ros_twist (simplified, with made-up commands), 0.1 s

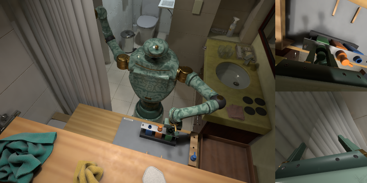R 108 -549 674, 87 -48 14, -40 -85 -35, 110. L 457 228 159, 0 0 -100, 8 -100 0, 32. Base. Camera 1043 144 1213, -62 -17 -76, -28 96 2

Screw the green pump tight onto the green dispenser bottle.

right_twist: {linear: {x: 0.000, y: 0.000, z: 0.000}, angular: {x: 0.00, y: 0.00, z: 0.00}}
right_gripper: {position: 0.110}
left_twist: {linear: {x: 0.001, y: 0.006, z: -0.003}, angular: {x: -0.03, y: 0.02, z: -1.96}}
left_gripper: {position: 0.027}
cmd_vel: {linear: {x: 0.000, y: 0.000}, angular: {z: 0.00}}
